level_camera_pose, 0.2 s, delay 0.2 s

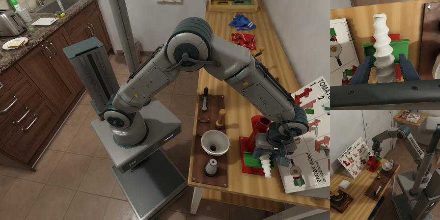R 328 629 278, 3 100 -1, -98 3 19, 50. Base. Camera 1571, -6 76 64, 100 8 0
R582657320503600499402503519050 B500500500

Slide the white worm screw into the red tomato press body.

R581657316
